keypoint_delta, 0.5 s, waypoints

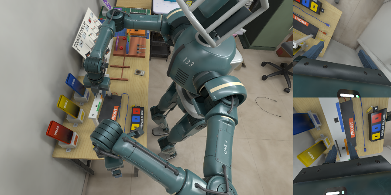R -195 705 465, -6 100 0, 99 6 -11, 34. L -70 594 136, 1 100 -1, 23 -1 -97, 110. Base. Camera 906, 5 84 54, 100 -6 0

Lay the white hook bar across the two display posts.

R493507501544503495477497502 L500500500 B500500500
